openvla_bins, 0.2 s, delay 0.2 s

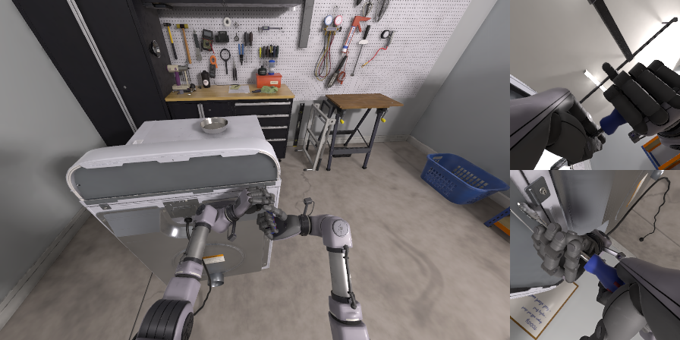R 8 130 522, -76 -49 -43, -65 54 53, 18, tips 10 8 124, 22 42 68, 5 40 67, -11 36 62, -27 37 52. L 57 112 611, 98 -9 15, -3 77 64, 0, tips 12 -43 123, 20 -46 124, 5 -48 124, -11 -44 121, -30 -54 109. Base. Head 0 40. Camera 1385, 0 -76 -65

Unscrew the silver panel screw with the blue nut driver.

151 124 128 116 72 193 50 128 128 128 128 127 125 128 128 124 128 128 126 128 128 133 128 128 128 128 128 128 0 128 128 128 128 128 127 128 128 128 128 128 128 128 128 128 128 128 128 128 128
